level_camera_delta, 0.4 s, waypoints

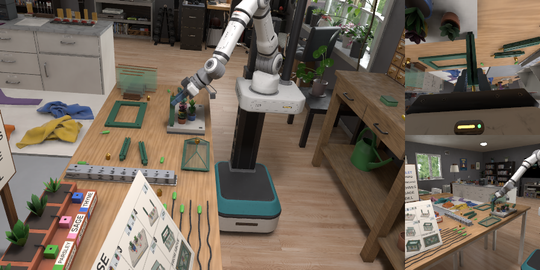R -74 581 1276, -71 71 -1, 1 0 -100, 21. Base. Camera 733, 4 50 86, 100 -8 0

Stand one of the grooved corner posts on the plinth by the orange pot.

R500510500500500500489 B500500500
